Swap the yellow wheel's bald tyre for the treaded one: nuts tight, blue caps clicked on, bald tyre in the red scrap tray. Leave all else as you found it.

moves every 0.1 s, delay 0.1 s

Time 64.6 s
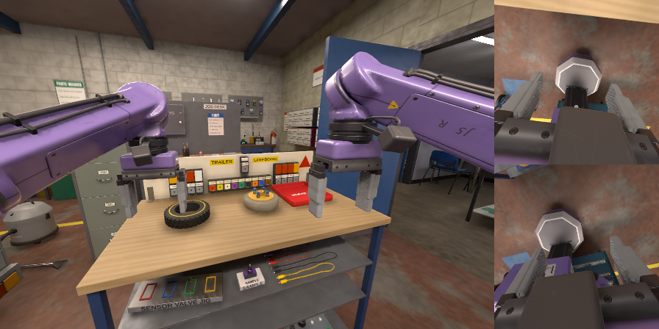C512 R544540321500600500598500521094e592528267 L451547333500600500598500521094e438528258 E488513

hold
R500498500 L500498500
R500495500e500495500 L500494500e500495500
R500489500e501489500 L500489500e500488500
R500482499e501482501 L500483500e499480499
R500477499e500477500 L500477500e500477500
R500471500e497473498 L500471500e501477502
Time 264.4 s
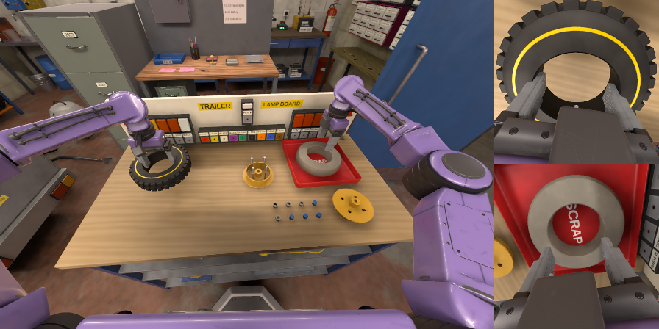C548 R581613380500600500490500599070e597565298 L423612349500600499600500509086e387548276 E499548

L568493507e537487527
L567496507e540489527
L567496507e543491526
L567496507e546494525
L568496507e549496523
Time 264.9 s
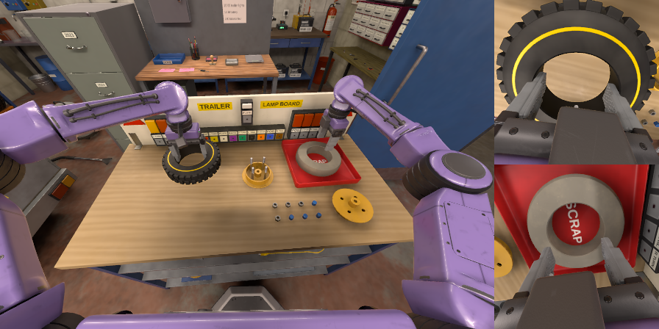C548 R581614380500600500490500599070e597565298 L451607353500600499600500509086e403542288 E499548

L569496508e552498521
L568496508e554501519
L567496507e556505516
L567496507e559509513
L566496507e561512509
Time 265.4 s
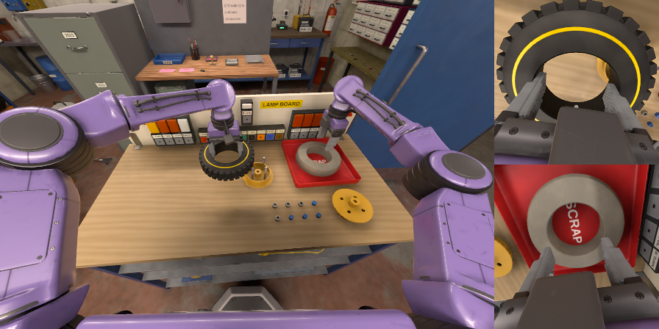C548 R581614380500600500490500599070e597565298 L485607357500600499600500509086e427542297 E499548

L561498507e558516506
L551503505
L533509503
L517512502
L505508502
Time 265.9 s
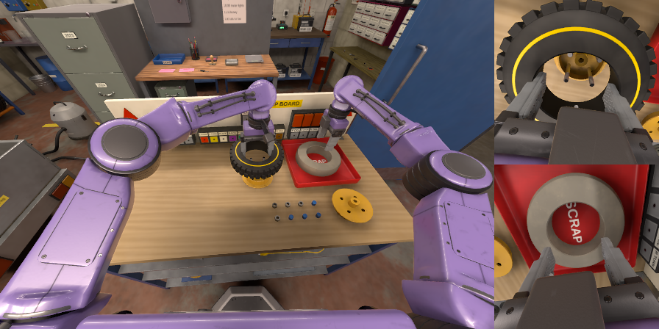C548 R581614380500600500490500599070e596565298 L511609360500600499600500509086e451550300 E499548

L500502501
hold
hold
hold
hold
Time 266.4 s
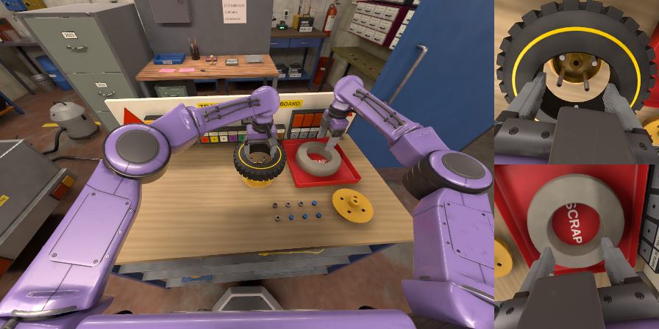C548 R581614380500600500490500599070e597565298 L513613360500600500600500509086e454552301 E499548

hold
L497505499501500497500
L495515499501500494500
L494524499501500491500
L494526499501500490500
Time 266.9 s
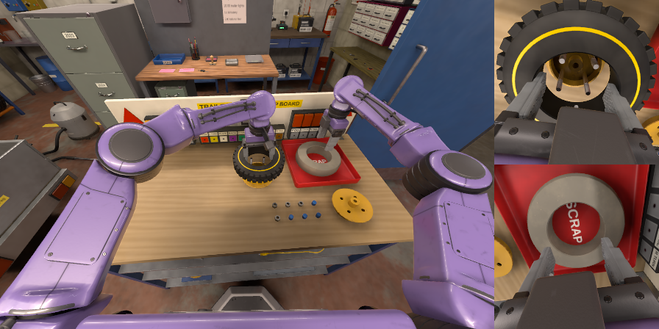C548 R581614380500600500490500599070e596565298 L511617361505600501599495509086e450552302 E499548

L496523499501500492500
L498516498500500495500e487509504
L502507498
L505501499
L506498499500500501500
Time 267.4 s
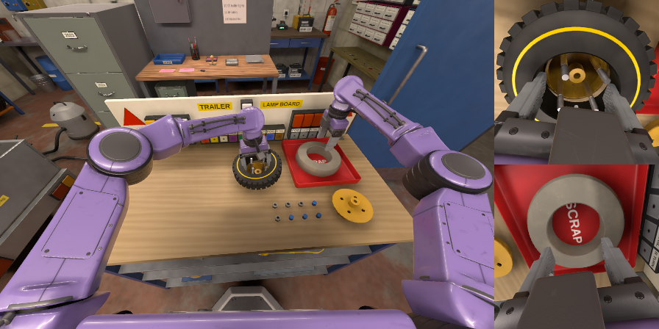C548 R581614380500600500490500599070e597565298 L511627361514599501599486509086e443556303 E499548

L504497499500500503500
L503499499500500506500
L502500499499500508500
L502503499499500509500
L501505499500500507500
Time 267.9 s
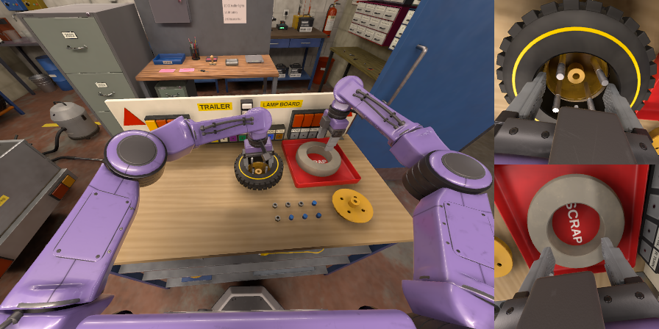C548 R581614380500600500490500599070e597565298 L512628361505600500599495509086e449557303 E499548

L500504499500500504500
hold
hold
hold
hold
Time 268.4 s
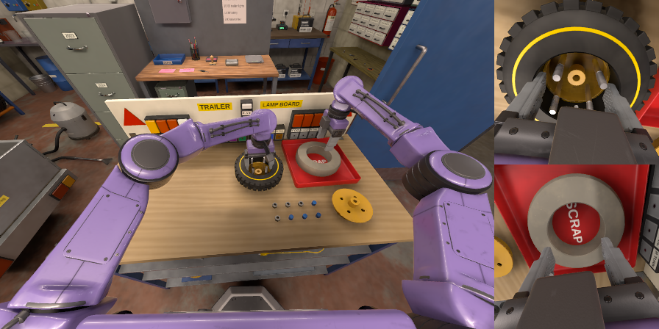C548 R581614380500600500490500599070e597565298 L513629361500600500600500509086e454559303 E499548

L500504499
L500508500
L500511500
L500513500
L500514500
L500514500
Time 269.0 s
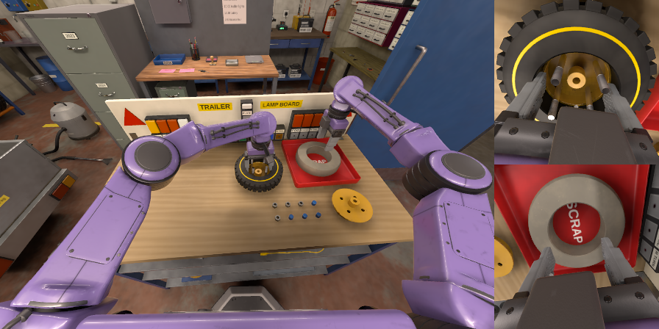C548 R581614381500600500490500599070e597565299 L513632361500600500600500509086e454560304 E499548

L500513500
L500513499
hold
L500513499500500500500
L500508499
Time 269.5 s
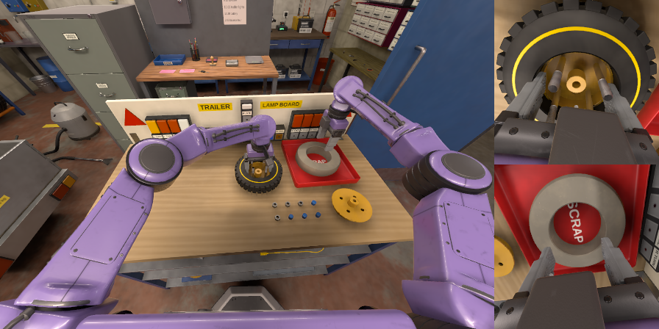C548 R581614381500600500490500599070e597566299 L513634362500600500600500509086e455562304 E499548

L500504499
L500503499
hold
hold
hold
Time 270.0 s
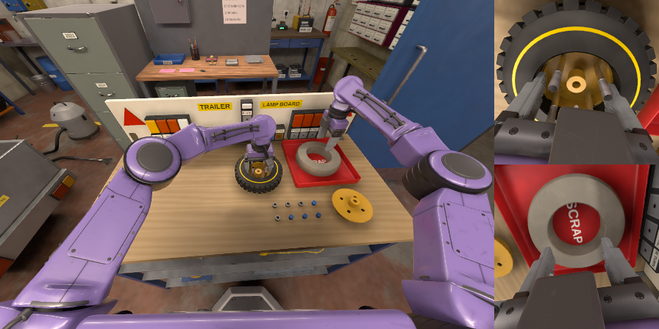C548 R581614381500600500490500599070e597565299 L513634361500600500600500509086e454561303 E499548

hold
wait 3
R502498491 L500502499500500500490
R505496480e525500484 L500501499500500500490
R510496461e543501470 L500490500500500500495e497499500
R514497445500500500493e552501458 L500476500
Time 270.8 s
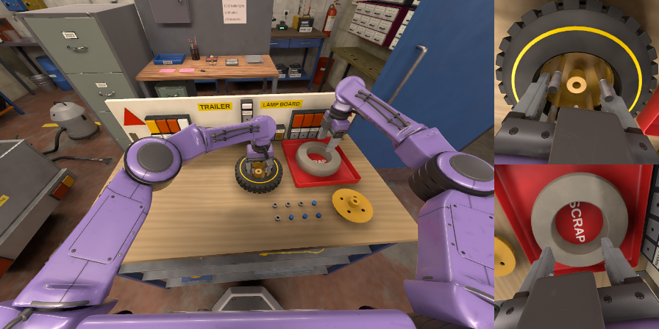C548 R582613377500600500490500599070e601565296 L513635361500600500600500509076e455561303 E499548

R517498434e554500448 L500462500
R518499429500500500489e549502444 L500455499
R518500428e543507441 L497455498
R518501428499500500495e536511441 L494462497500499497500
R517505429 L491476496503497489500
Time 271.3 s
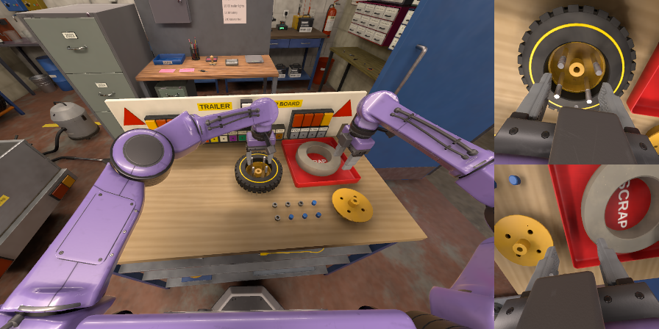C548 R589612350500600502490498599057e623566273 L512619361500600500600500509071e453554302 E499548

R516512433498501500494 L488488495505494479488
R512529448 L485497493507493473500
R507543467 L482500492507493471478
R503546484 L482502491508493471500e422509487
R502538495 L482503492507493471489
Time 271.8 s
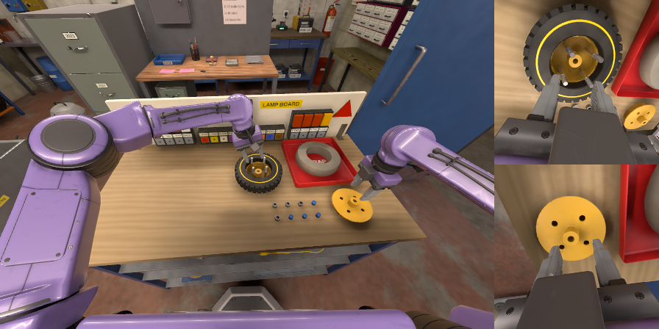C548 R596621324501600501491499600046e633573249 L507613359529595509594470516047e428547301 E499548

R501527499 L481502491507493471500
R500519499 L481501491507493470489
R499511499 L481500491508493470500
L483501492508493471489
L486501494507493471500
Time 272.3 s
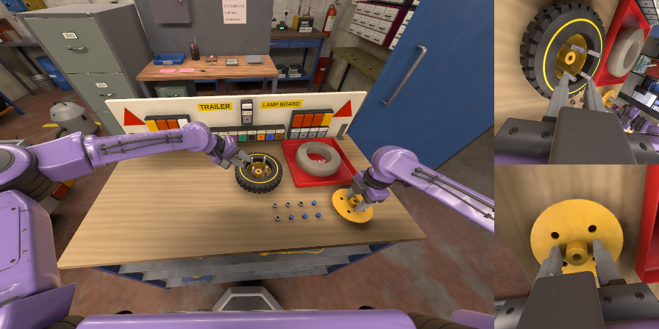C548 R596634322500600500491500600046e634575247 L499614354567570525568429519025e397557291 E499548

L488503496507493472492
L489508497505495479500
L491516498503496487495
L499522500
L506526502
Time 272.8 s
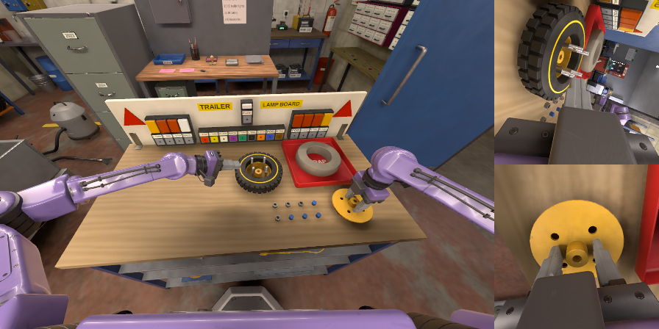C548 R596634322500600500491500600046e634575248 L493616352584539537536408516000e383576280 E499548

L510525504
L508522504
L505516502
L502512501
L500506500
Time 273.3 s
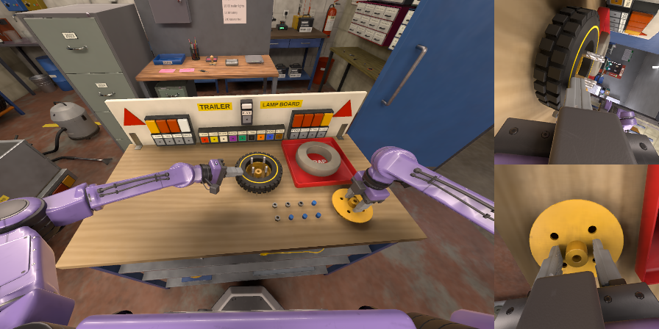C548 R596634322500600500491500600046e634574247 L495627353584538538534407516000e385583282 E499548

L500506500
hold
hold
hold
hold
hold
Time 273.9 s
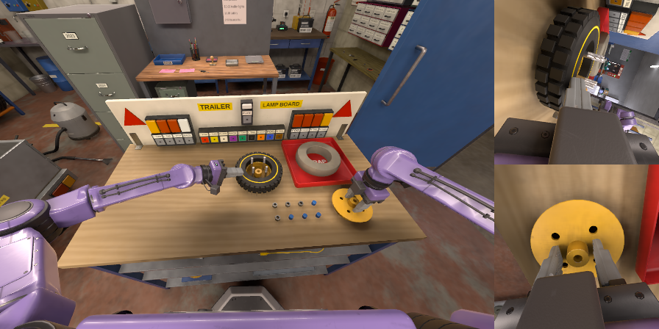C548 R596634322500600500491500600046e634575248 L495627354585536539533407515000e386585283 E499548

R501500502
hold
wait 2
R500501501500500500460
R500501501500500500460
R500501501500500500462
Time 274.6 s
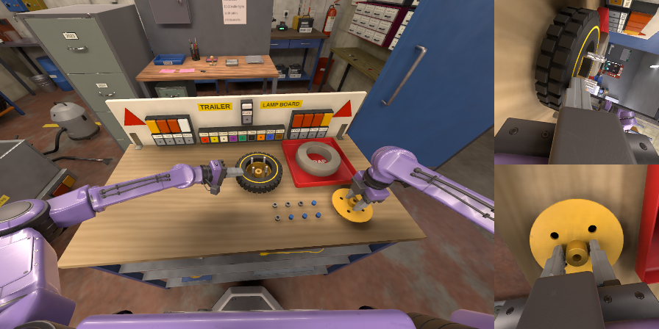C548 R596634323500600500491500600029e634575248 L495627354585536539533407515000e385585283 E499548

hold
R500498501
R500488501
R500473501
R499452502
R495437503
R482435510
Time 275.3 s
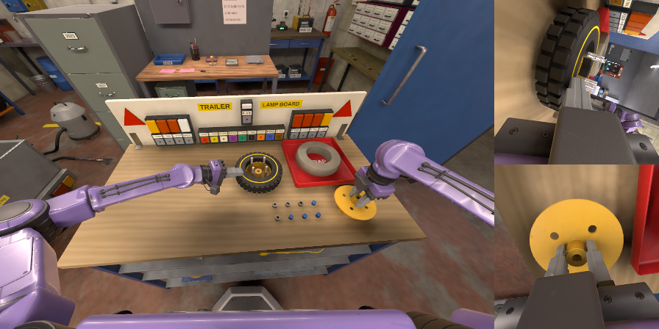C548 R596626322500600500491500600030e633574248 L495627354585536539533407515000e385585283 E499548

R466444517
R450463525
R439480530e479482552
R434493532
R432498532
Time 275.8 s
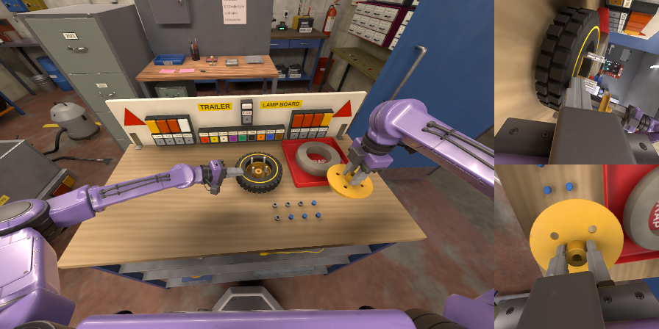C548 R580605330501600500491500600030e628565264 L495627354585536539533407515000e385585283 E499548

R433499532
R433499532e456488550
R433499532e452492547
R432498532e447494544
R432499532501501501500
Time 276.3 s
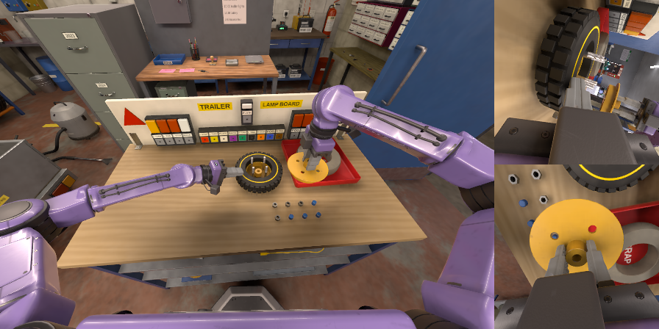C548 R553605343501600500491501600030e610559288 L495626354585536539533407515000e385584283 E499548

R432499532
R435500531
R441503529e439502523
R456512522e454510516
R473521514
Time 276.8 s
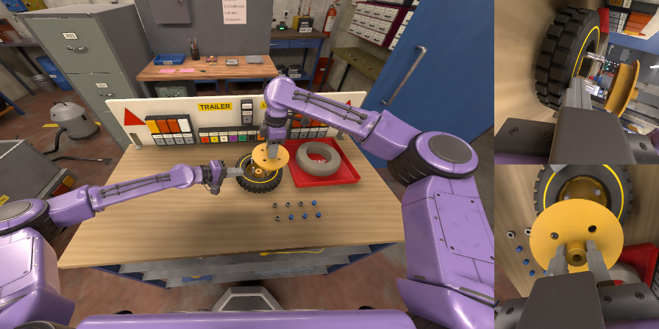C548 R520605358500600500492500600030e583557303 L496627354585536539533407515000e386584283 E499548

R489527507
R497528503
R501523502500500500500
R501516501
R501510501
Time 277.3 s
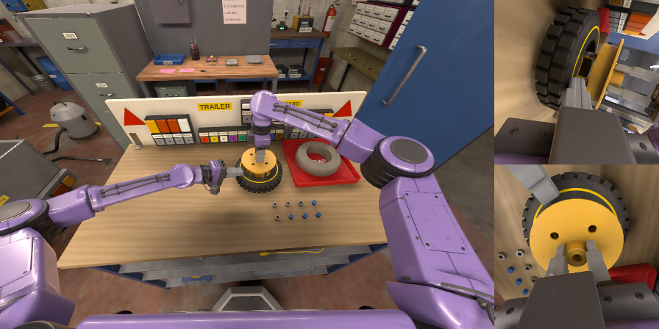C548 R513617362500600500491500600030e575563306 L495627354585536539533407515000e385584282 E499548

R500509500
R500509500
R500511501e501509501
hold
hold
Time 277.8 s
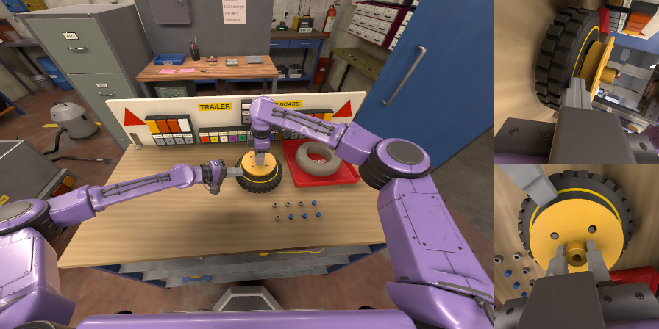C548 R513620362501600500492500600030e575565307 L495627354585536539533407515000e386585283 E499548

R500503502
hold
hold
R500506501
R500511501
R500516501
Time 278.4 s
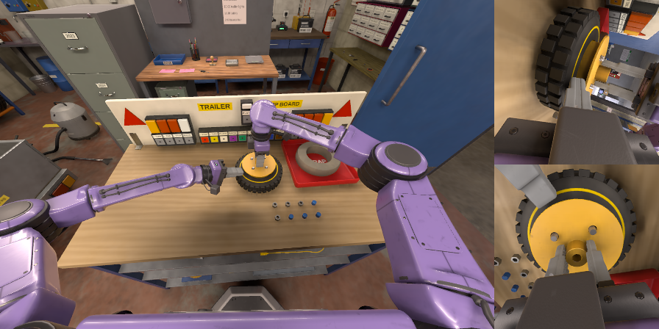C548 R513622362500600500492500600030e576566307 L495627354585536539533407515000e385585283 E499548

R500518501
R499518502
R499517501
R499513501
hold
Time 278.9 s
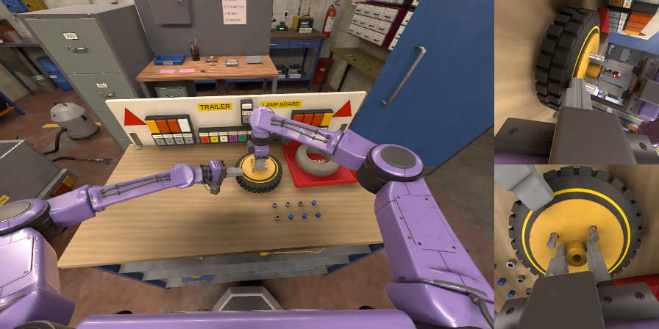C548 R513627362501600500492500600030e576569307 L495627354585536539533407515000e385585283 E499548

R500506501
R500502501
R499501501
hold
hold
R499502501500500500512
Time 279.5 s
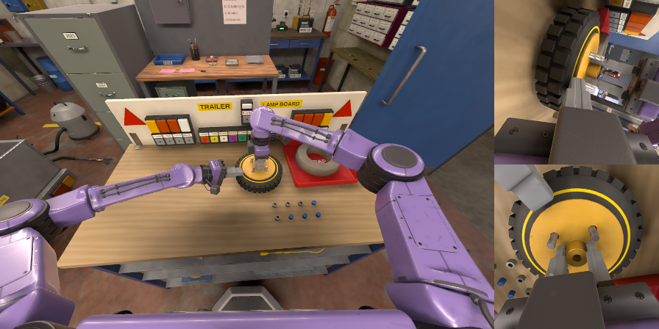C548 R513627362501600500492500600030e576568307 L495627354585536539533407515000e385584283 E499548

hold
hold
hold
R501499501
R501492501
R500482501e499494500
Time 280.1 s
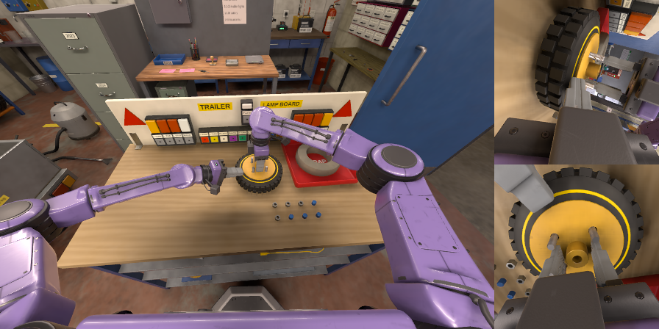C548 R513627362501600500492500600042e576568307 L495627354585536539533407515000e385584283 E499548

R500473501
R501470499499498500500
R505472490499489500500
R509477478500477500500
R513486463500462500500e534501491
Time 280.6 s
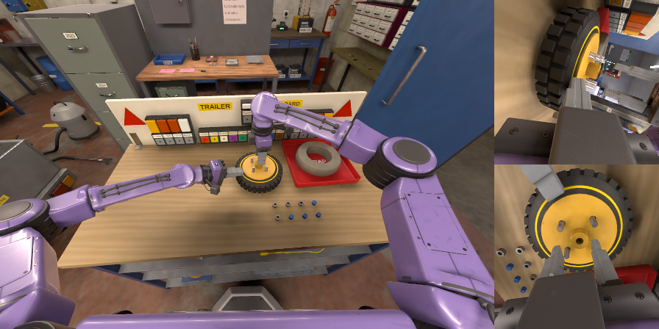C548 R513616360500600500487500599042e577563306 L496627354585536539533407515000e386584283 E499548

R517494452499451500495e543509487
R520500446499445500500e543515486
R520502445499443500496e540514484
R519506448499442500500e535517484
R517512454499445499496e528522486
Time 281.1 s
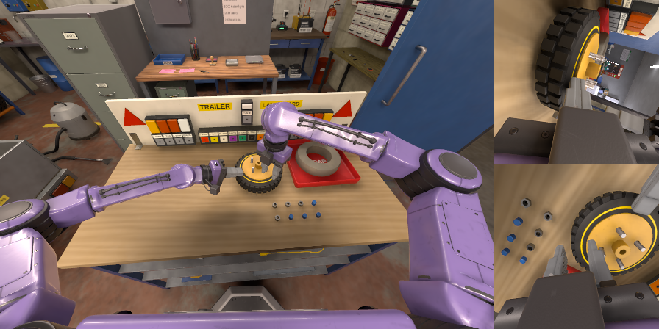C548 R521612337500600501419499558032e594566300 L495627354585536539533407515000e385584283 E499548

R514525463499459499500
R510538472499475500500
R506550483499489500500
R502554492e506532494
R501548498e501530496
